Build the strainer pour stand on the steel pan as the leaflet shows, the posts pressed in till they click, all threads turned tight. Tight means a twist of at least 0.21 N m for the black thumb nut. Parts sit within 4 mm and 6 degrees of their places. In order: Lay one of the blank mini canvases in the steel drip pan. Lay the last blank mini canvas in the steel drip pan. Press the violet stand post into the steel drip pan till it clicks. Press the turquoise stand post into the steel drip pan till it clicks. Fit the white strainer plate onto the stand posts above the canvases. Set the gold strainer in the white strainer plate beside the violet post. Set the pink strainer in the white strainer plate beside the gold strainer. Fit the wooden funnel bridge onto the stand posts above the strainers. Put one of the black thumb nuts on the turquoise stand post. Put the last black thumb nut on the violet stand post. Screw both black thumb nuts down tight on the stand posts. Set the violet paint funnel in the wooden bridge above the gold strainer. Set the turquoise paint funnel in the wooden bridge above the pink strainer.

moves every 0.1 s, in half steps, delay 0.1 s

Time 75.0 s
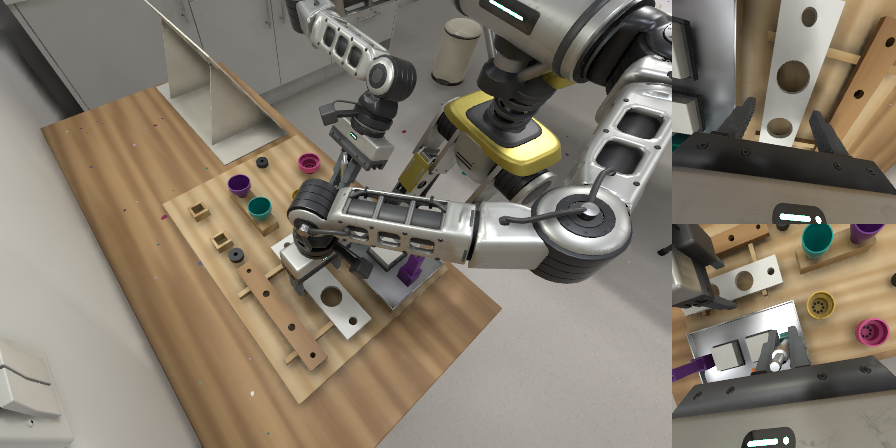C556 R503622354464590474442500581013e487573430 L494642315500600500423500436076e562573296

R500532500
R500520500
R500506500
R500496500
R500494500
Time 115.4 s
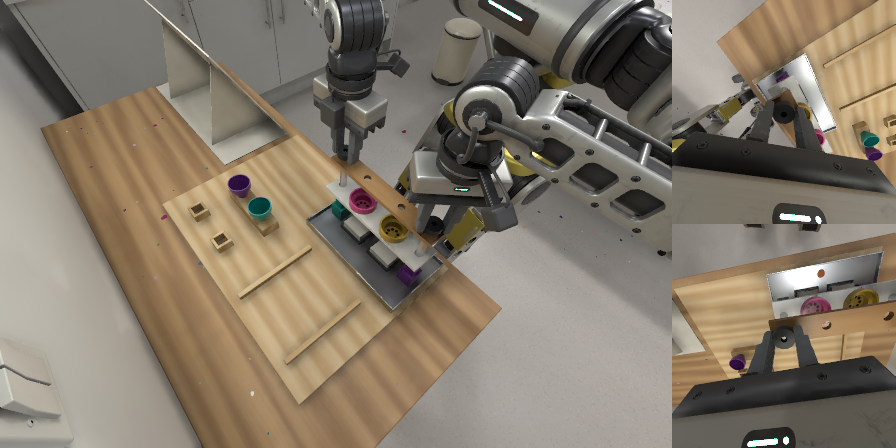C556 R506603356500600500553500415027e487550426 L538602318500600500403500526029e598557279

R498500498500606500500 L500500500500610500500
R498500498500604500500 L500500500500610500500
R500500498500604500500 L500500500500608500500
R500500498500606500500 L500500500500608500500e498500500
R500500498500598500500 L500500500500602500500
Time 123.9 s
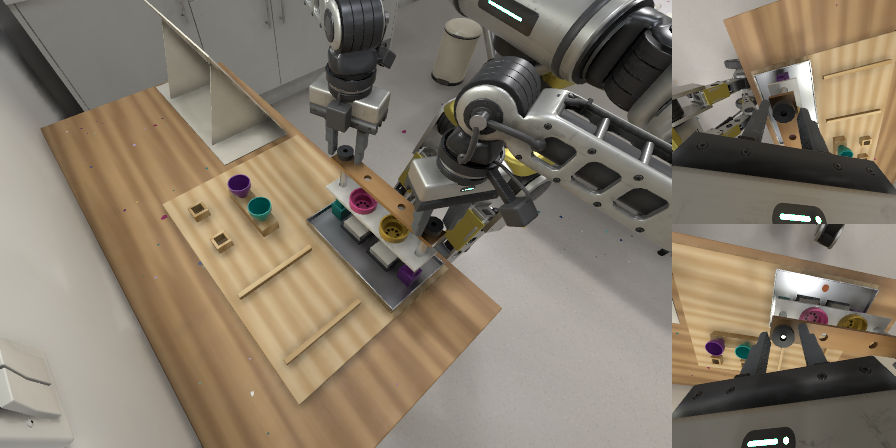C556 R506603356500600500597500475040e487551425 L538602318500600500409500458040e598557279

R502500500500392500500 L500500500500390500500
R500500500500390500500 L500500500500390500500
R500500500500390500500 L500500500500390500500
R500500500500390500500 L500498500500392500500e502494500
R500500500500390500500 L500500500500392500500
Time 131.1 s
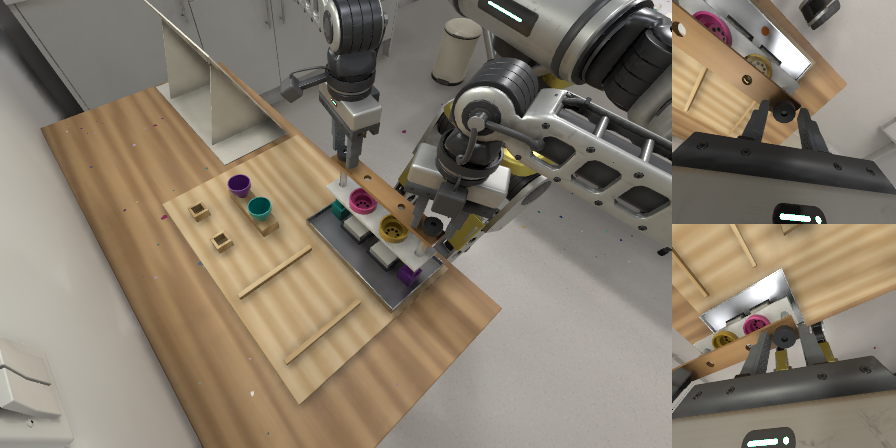C556 R506603356501600500437500578040e487555425 L538602318500600500598500481040e598555279

R500500500500392500500 L500500500500390500500
R500500500500398500500 L500500500500398500500
R500500500498436500500 L500500500500438500500
R500502500498486500484 L500502500500486500484
R500502500500544500500 L500502500500544500500
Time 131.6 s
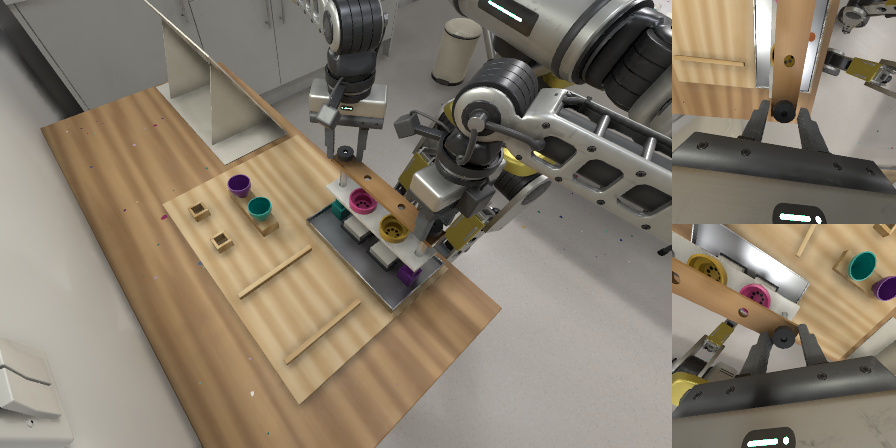C556 R506603356501600500400501509040e487556425 L538602318500600500582500557040e598554279

R500500500502588500500 L500500500500588500500
R500500500502606500500 L500500500500606500500e500498500
R500500500500610500494 L500500500500610500500
R500500500500610500500 L500500500500610500494
R500500500500610500500 L500500500500610500500
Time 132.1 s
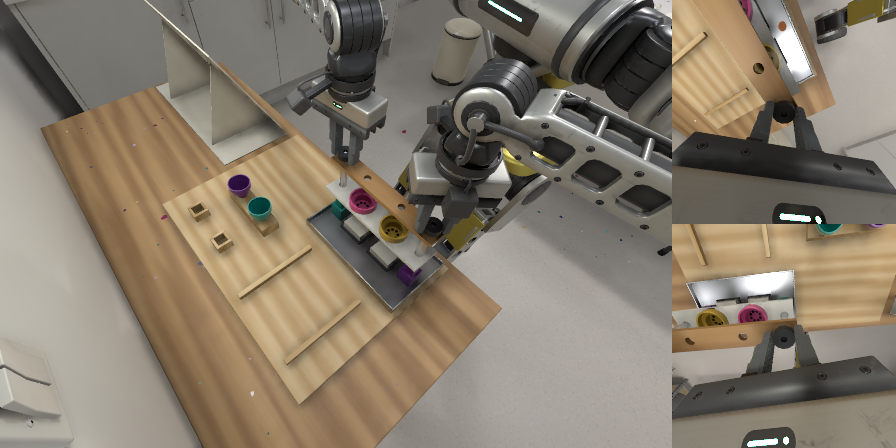C556 R506603356500600500442500582029e487555425 L538602318500600500597500475028e598555279

R500500500500610500500 L500500500502610500500
R500500500500610500500 L500500500502610500500e498498502
R500500498500610500500e500492502 L500500500500610500500
R500500498500610500500 L500500500500610500500
R502500498500610500500 L500500500502610500500
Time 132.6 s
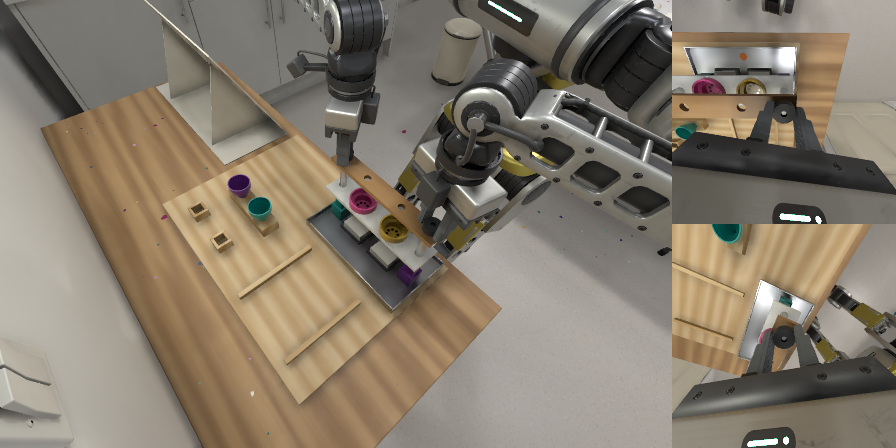C556 R506603356500600500542500591029e487554425 L538603318500600500526499404028e598556279

R500500498500608500500 L500500500502610500500
R500500498500608498500 L500500500500610500500
R500500498500610498500 L500500500500610500500e500500500
R500500498500610500500 L500498500502610500500
R500500498500610500500 L500498500502608500500
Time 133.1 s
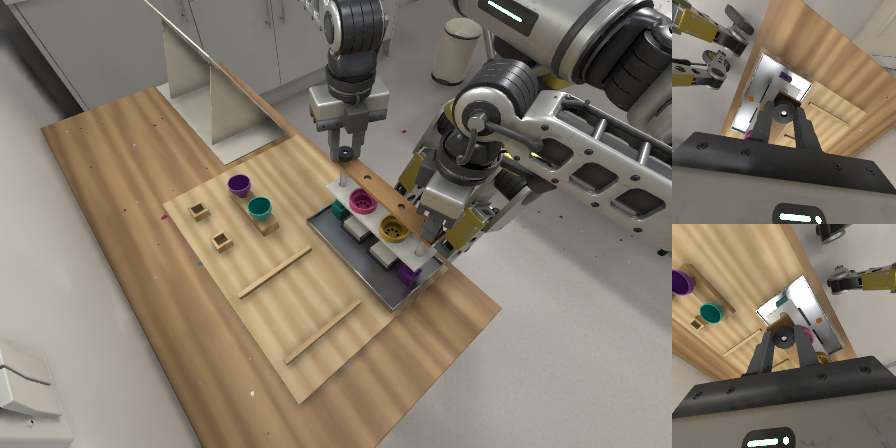C556 R506603356500600500600500510029e487553425 L538603318500600500430500429028e598557279

R500500498500610500500 L500498500500608500500
R500500498500610500500 L500498500500610500500e500498500
R500500498500610500500 L500498500500610500500
R498500498500610500500 L500498500500610500500
R498500498500610500500 L500498500500610500500
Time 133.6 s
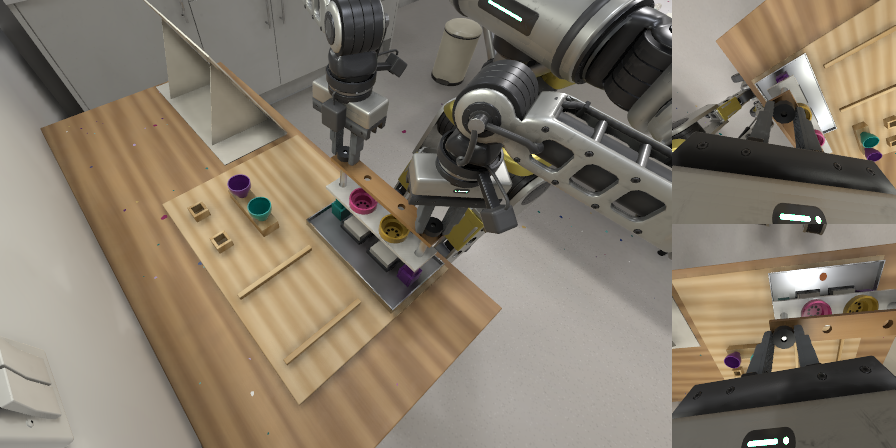C556 R506603356500600500558500419029e487551425 L538603318500600500403500525028e598558279

R498500498500610500500e502486500 L500498500500610500500e496498498
R498498498500610500500 L500498500500610500500
R498498498500610500500 L500498500500610500500
R498498498500610500500 L500498500500610500500
R498498500500602500500 L500498500500602500500e500500498
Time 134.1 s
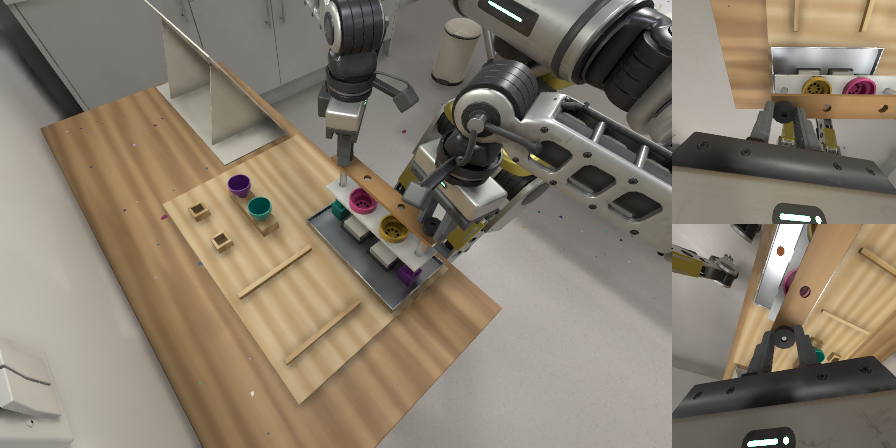C556 R506603356500600500459500409029e487549425 L538603318500600500473500596028e597559279

R498498500500564500500 L500498500500564500500
R498498500500516500511 L500498500500514500512
R500498500500458500500 L500498500500456500500
R500500500500412500500 L500498500500412500500
R500502500500394500500 L500500500500394500500e500494498
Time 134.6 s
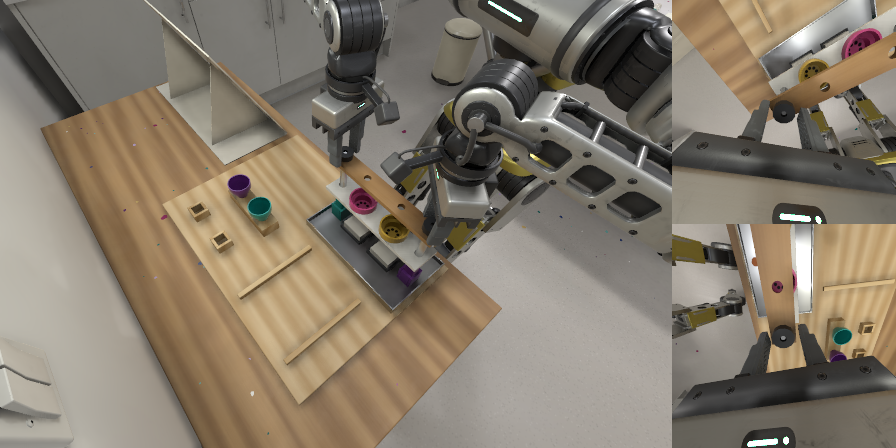C556 R506603356500600500446500416040e487549426 L538602318500600500487500599040e597559279

R500500500500390500500 L500502500500390500500
R502500500500390500500 L500500500500390500500
R500500500500390500500 L502500500500392500500
R500500500500390500500e500506500 L500500500500392500500e500492500
R500500500500390500500 L500500500500390498500
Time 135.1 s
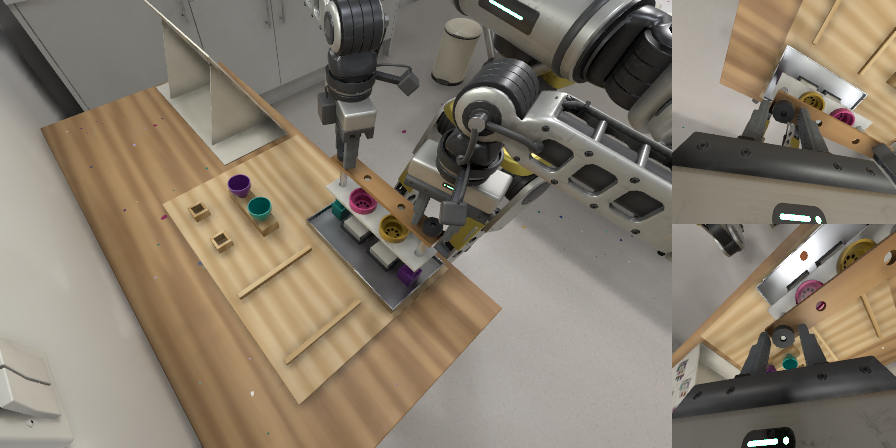C556 R506603356500600500546500411040e487551425 L538602318500600500408500539040e598557279

R500500500498390500500 L500500500500390500500
R500500500498390500500 L500500500500390500500
R500500500500390500500 L500500500500390500500
R500500500500392500500 L500500500500390500500e498494502
R500500500500392500500 L500500500500390500500
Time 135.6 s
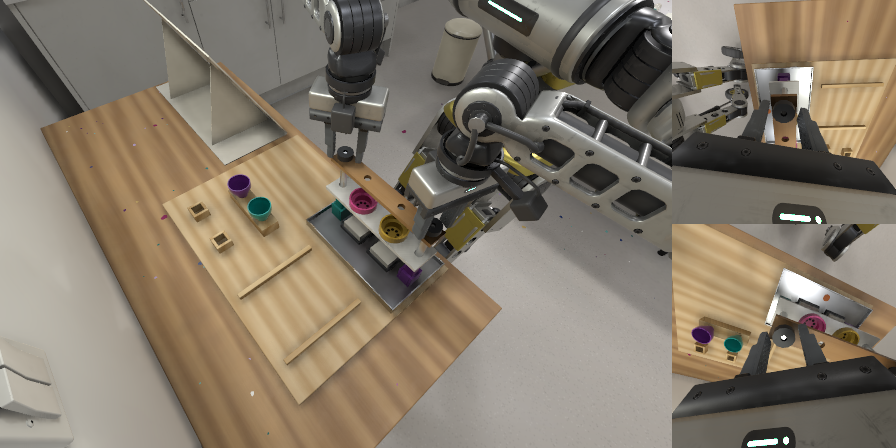C556 R506603356500600500600500495040e487552425 L538602318500600500420500440040e598557279

R500500500500390500500 L500500500500390500500
R500500500500390500500 L500500500500392500500
R500500500500398500500 L500500500500398500500e502492500
R500500500500436500500 L500500500500436500500
hold
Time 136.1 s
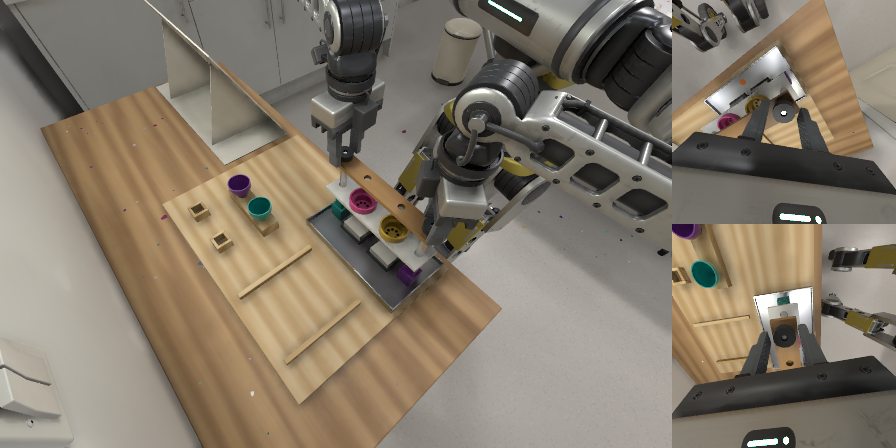C556 R506603356500600500560500580040e487553425 L538602318500600500505500400040e598556279

L500500500
hold
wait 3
L500502500
hold
hold
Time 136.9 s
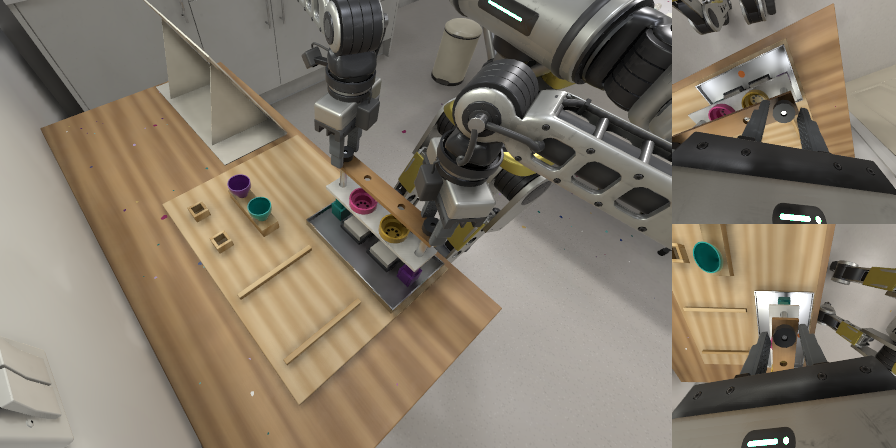C556 R506603356500600500557500582040e487553425 L538603318500600500509500400040e598556279

hold
R500500500500452500500 L500500500500452500500
R500500500500406500500 L500500500500406500500
R500500500500392500500 L500500500500392500500
R500500500498392500500 L500500500500392500500
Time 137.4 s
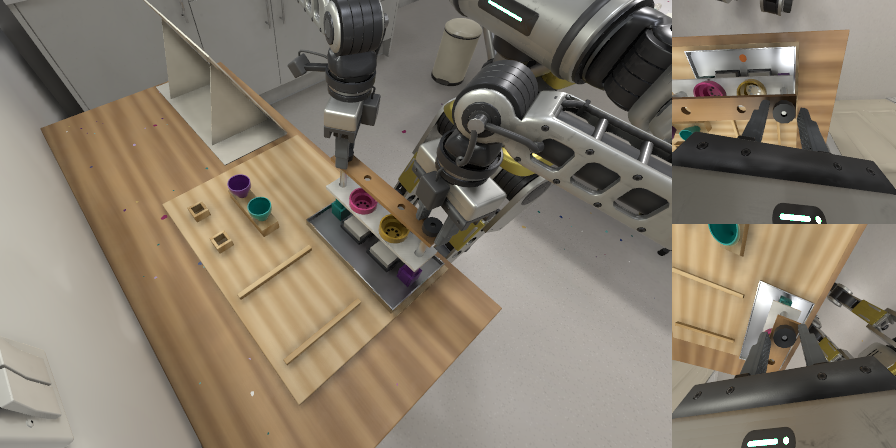C556 R506603356500600500505500600040e487554425 L538603318500600500560500420040e598556279

R500500500498390500500 L500500500500390500500e502492500
R500500500500390500500 L500500500500390500500
R500500500500390500500 L500498500500390500500
R500500500500390500500 L500500500500390500500
R500500500500392502500 L500500500500390500500
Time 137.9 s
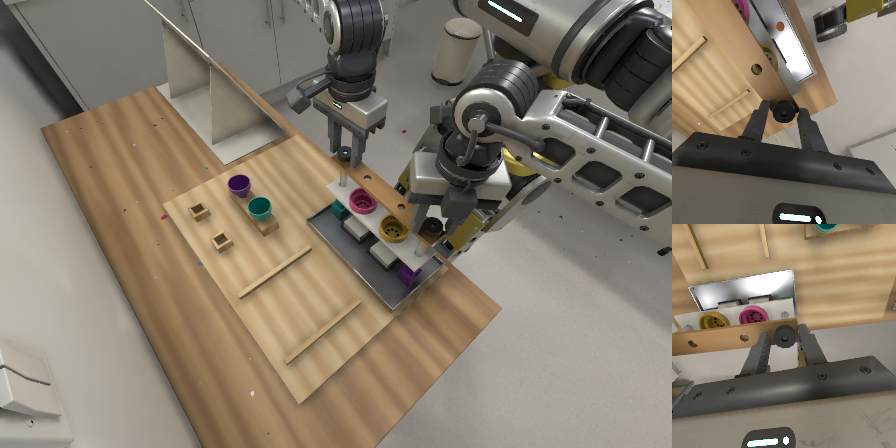C556 R506603356501600500416501554040e487555425 L538603318500600500599500512040e598555279

R500500500500398502500 L500500500500398500500e502492500
R500502500500436500500 L500502500500438500500
R500502500500486500484 L500502500500486500484
R500502500500544500500 L500502500500544500500
R500500500500588500500 L500500500500588500500
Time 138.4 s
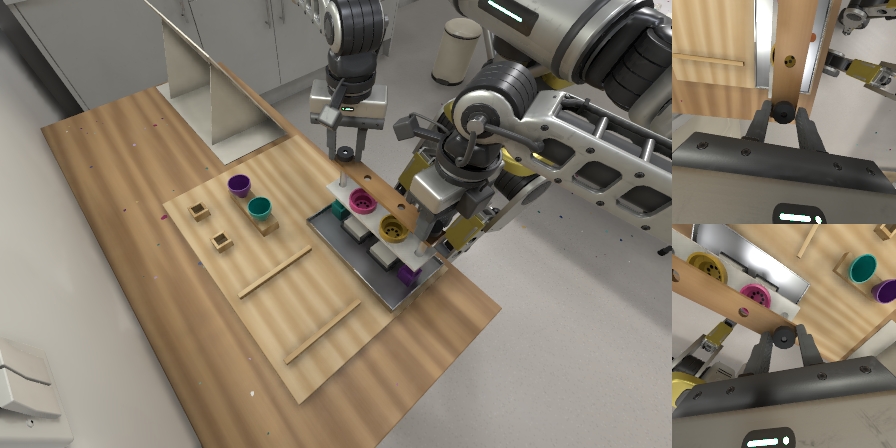C556 R506603356500600500403500523029e487556425 L538603318500600500590500544029e598555279

R500500500500604500500 L500500500500606500500
R500500500500608498500 L500500500500610500500
R500500500500608498493 L500500500500610500494e500498500
R500500500500608500504 L500500500500610500500
R502500500500608500500 L500500500500610500500
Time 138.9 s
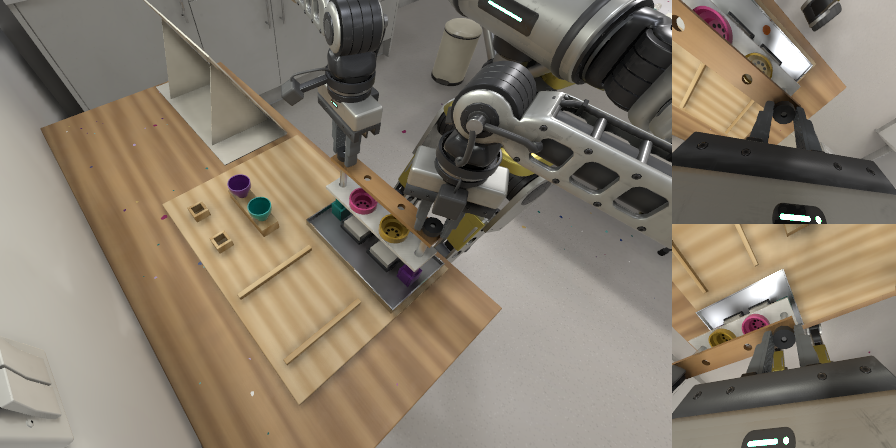C556 R506603356500600500468500595029e487555425 L538603318500600500584500446029e598555279

R502500500500608500500 L500500500500610500500
R502500498500608498500 L500500500502610500500
R502500498500608498500 L500500500502610500500e502498500
R502500498500608500500e500492502 L500500500500610500500
R502500498500608500500 L500498500500610500500
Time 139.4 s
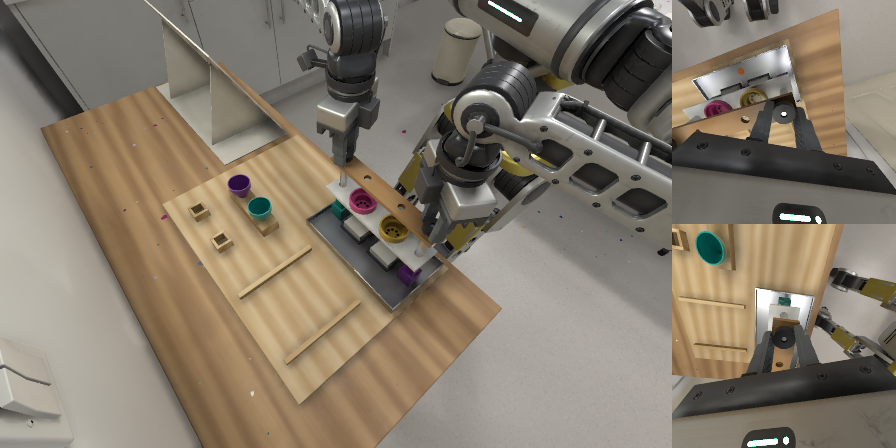C556 R506603356500600500565500576029e487554425 L538603318500600500495500400029e598556279

R500500498500610500500 L500498500502610500500
R500500498500610500500 L500498500502610500500
R500500498500608500500 L500498500500608500500
R500500498500608500500 L500498500500608500500
R500500496500608500500 L500498500500610500500e498494502
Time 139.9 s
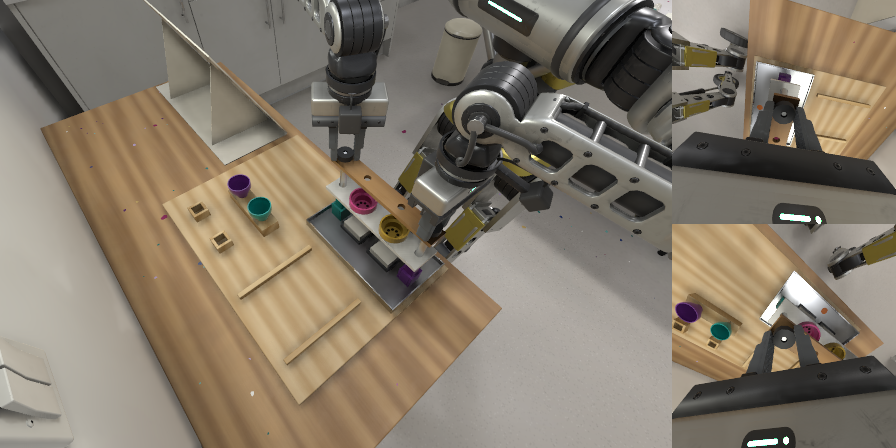C556 R506603356500600500598500483029e487553425 L538603318500600500411500454029e598558279

R500500496500608500500 L500498500500610500500
R500500498498608500500 L500498500500610500500
R498498498498608500500 L500498500500610500500
R498498498500610500500 L500498500500610500500
R500500498500610500500 L500498500500610500500
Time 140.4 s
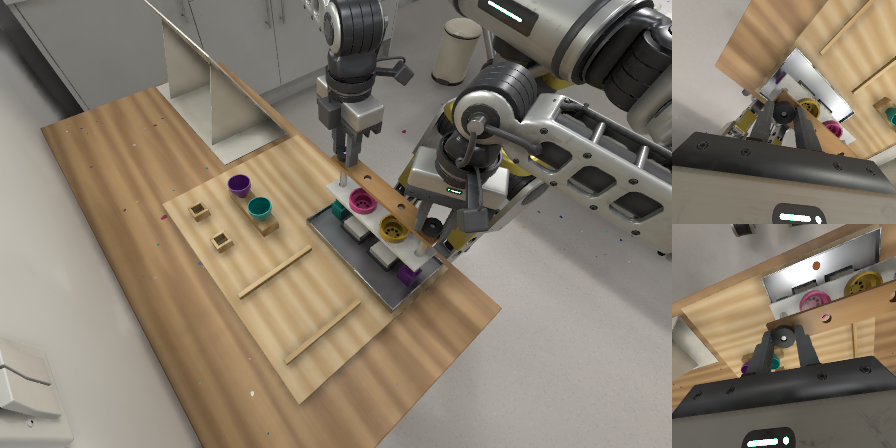C556 R505603356500600500536500407027e487552425 L538603318500600500416500554029e598558279

R502500500500608500500 L500498500500610500500e498498500
R502500500500610500500 L500498500500610500500
R500500498500612500500 L500498500500610500500
R500500498500604500500 L500498500500602500500
R500500498500564500500 L500498500500564500500
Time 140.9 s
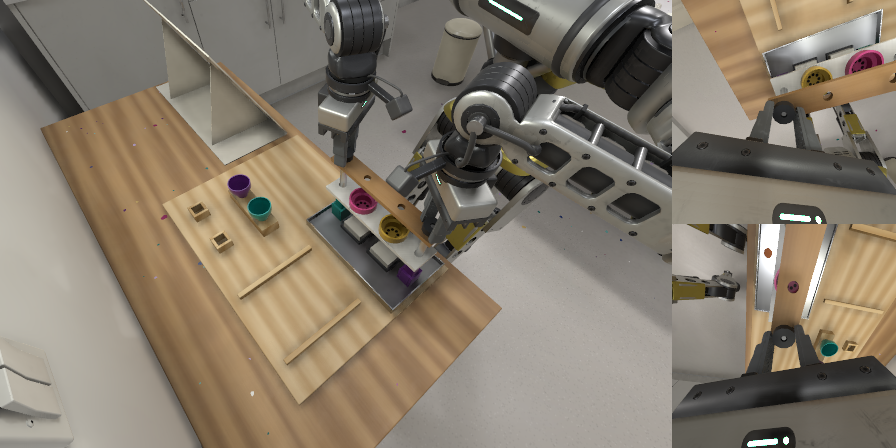C556 R506603356500600500440500420028e487550425 L538603318500600500502500600029e598559279

R500500498500522500500 L500498500500514500511
L500498500500456500500e498492500
Re502492500 L500498500500412498500
L500500500500394500500
L500502500500390500500e504494500
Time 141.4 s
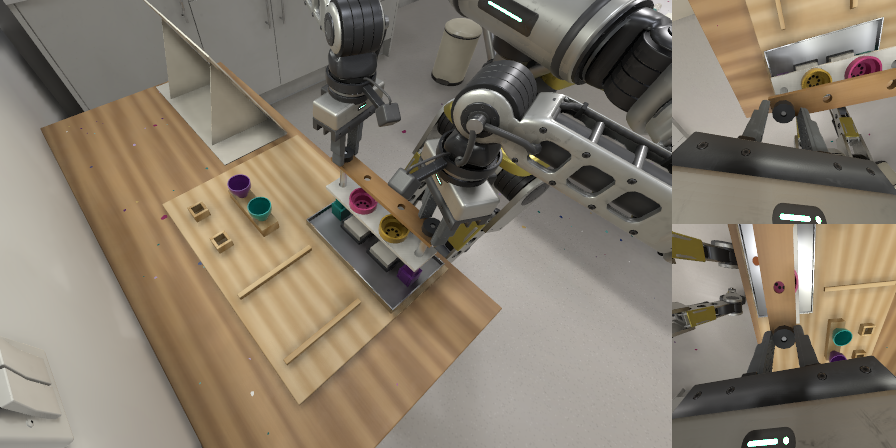C556 R506603356500600500433500426028e487549425 L538603318500600500458500591040e597559279

L500500500500390500500
L500500500500390500500
L500502500500390500500
L500500498500390498500
L500500500500392498500e500494500
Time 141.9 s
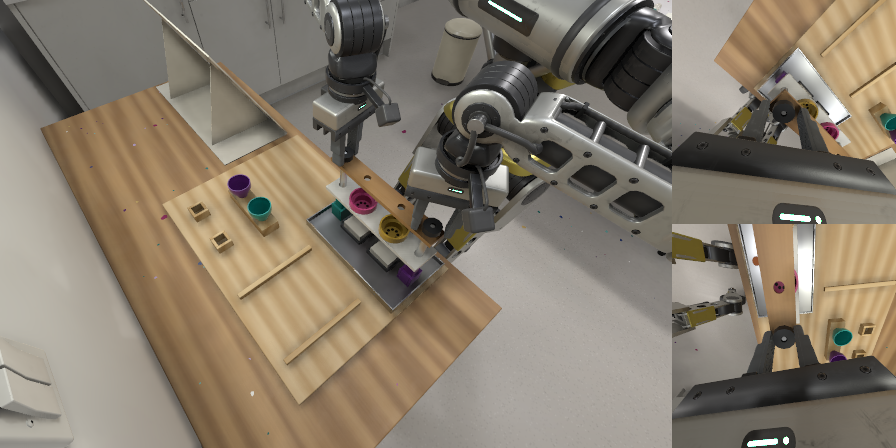C556 R506603356500600500433500426028e487549425 L538603318500600500400500508040e598558279

L500500500500392500500
L500500500498390500500
L500500500500390500500
L500500500500390500500e502494500
L500500500500398500500
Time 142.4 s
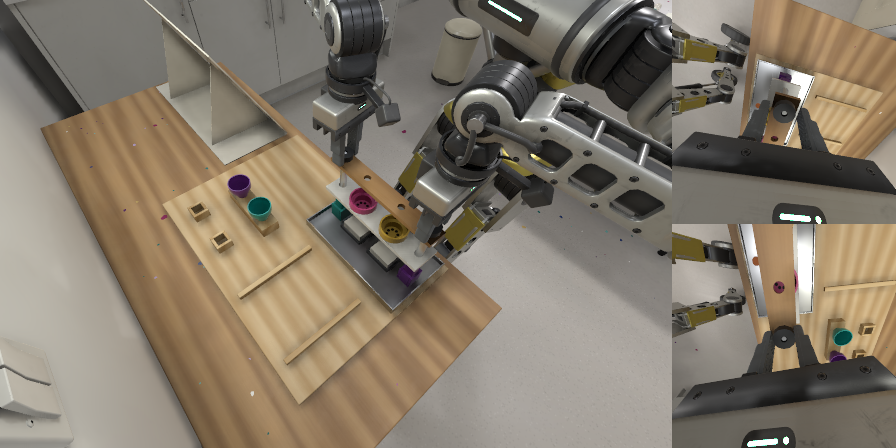C556 R506603356500600500433500426028e487548425 L538603318500600500443500418040e598557279

L500502500500438500500
L500504500500486500484
L500502498500536500500
L500500500500576500500
L500500500500594500500
